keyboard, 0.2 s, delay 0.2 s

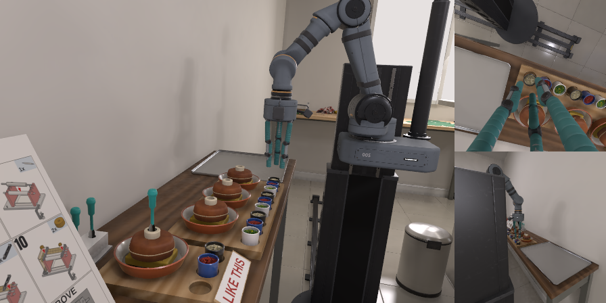R 169 263 1040, 1 100 0, 73 -1 -68, 32. Base. Camera 359, 1 22 98, 100 -5 0

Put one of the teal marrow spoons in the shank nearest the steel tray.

B 5 0 0.0
